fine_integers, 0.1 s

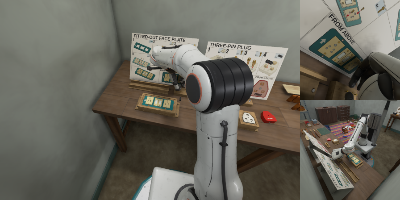R 649 87 33, -26 -43 -87, 90 -43 -6, 3, tips 24 49 154, 25 85 157, 9 62 106, -14 57 93, -30 55 85. Base. Camera 18 173 605, 65 13 -75, 20 -98 0
64891,8719,3278,23819,15339,-6788,329,2406,4874,15431,2517,8474,15702,914,6192,10569,-1365,5671,9344,-3011,5525,8466,0,0,0

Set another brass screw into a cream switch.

64900,8688,2979,23827,15338,-6761,309,2411,4879,15431,2496,8415,15687,906,6209,10599,-1373,5722,9318,-3009,5572,8423,13,-1,-1
